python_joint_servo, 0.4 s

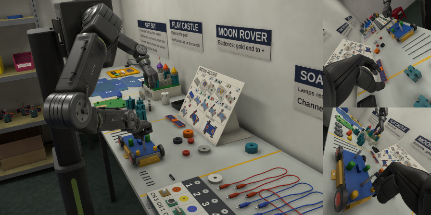R joints -46 40 -29 126 -2 -16 6, 180 -101 914, 18 18 -97, 68 68 26, 0, tips 18 37 68, 15 39 104, 5 37 62, -8 34 55, -19 32 50. L joints 67 77 -105 93 130 -45 -94, 387 358 982, 0 0 -100, -18 98 0, 26, tips 12 -20 104, 20 -58 105, 5 -58 105, -8 -34 55, -18 -33 50. Torso joints 921. Base. Camera -120 -1171 1451, 32 88 -35, 92 -38 -9
right.servo_j([-0.811, 0.695, -0.498, 2.205, -0.041, -0.286, 0.100])
right.gripper.move(0.000)
right.move_thumb(0.018, 0.037, 0.068)
right.move_index(0.015, 0.039, 0.104)
right.move_middle(0.005, 0.037, 0.062)
right.move_ring(-0.008, 0.034, 0.055)
right.move_little(-0.019, 0.032, 0.050)
left.servo_j([1.173, 1.344, -1.835, 1.616, 2.276, -0.780, -1.641])
left.gripper.move(0.026)
left.move_thumb(0.012, -0.020, 0.104)
left.move_index(0.020, -0.058, 0.105)
left.move_middle(0.005, -0.058, 0.105)
left.move_ring(-0.008, -0.034, 0.055)
left.move_little(-0.018, -0.033, 0.050)
torso.move(0.921)
base.move(0.000, 0.000, 0.000)

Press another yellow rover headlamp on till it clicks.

right.servo_j([-0.834, 0.624, -0.510, 2.037, -0.094, -0.137, 0.076])
right.move_index(0.014, 0.040, 0.105)
right.move_ring(-0.008, 0.033, 0.055)
right.move_little(-0.018, 0.033, 0.050)
left.servo_j([1.172, 1.343, -1.835, 1.615, 2.276, -0.778, -1.641])
left.move_middle(0.005, -0.059, 0.105)
